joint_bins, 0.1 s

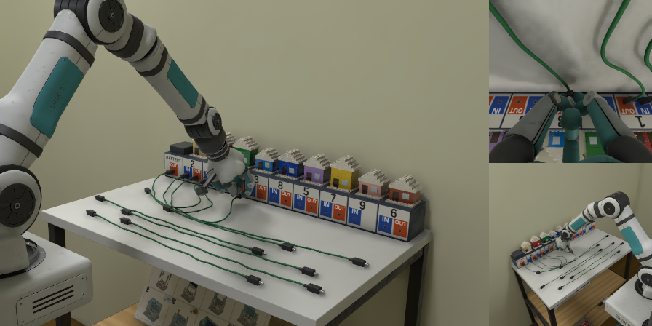R joints -6 33 100 -14 14 -18, 749 57 30, 56 0 -83, 67 59 45, 17, tips 0 14 126, -13 9 109, 10 6 143, 15 -19 82, -9 -5 142. Torso joints 541. Base. Camera -357 -831 504, 76 60 -27, 62 -78 2

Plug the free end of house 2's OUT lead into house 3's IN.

129 130 123 137 131 119 36 128 128 128 128 128 128 128 128 128 128 128 128 128 128 128 128 128 128 128
